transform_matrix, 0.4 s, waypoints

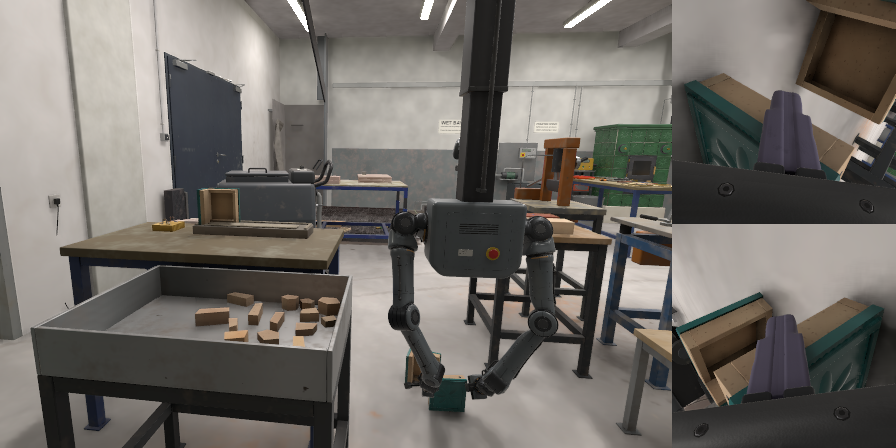R 147 -85 111, 77 14 -62, -61 -10 -78, 0. L 142 99 111, 78 -10 -62, 62 -8 78, 0. Base. Camera -1421 410 1141, 98 7 -18, 7 -100 1
right matrix: 0.172 -0.613 0.771 0.147 -0.985 -0.103 0.137 -0.085 -0.005 -0.783 -0.622 0.111; gripper: 0.000
left matrix: 0.129 0.616 0.777 0.142 0.992 -0.078 -0.103 0.099 -0.003 0.784 -0.621 0.111; gripper: 0.000
base: 0.000 0.000 0.000

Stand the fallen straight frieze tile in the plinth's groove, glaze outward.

right matrix: 0.176 -0.603 0.778 0.146 -0.984 -0.096 0.148 -0.081 -0.015 -0.792 -0.611 0.113
left matrix: 0.132 0.606 0.784 0.142 0.991 -0.072 -0.111 0.092 -0.011 0.792 -0.610 0.112
base: 0.000 -0.017 0.017
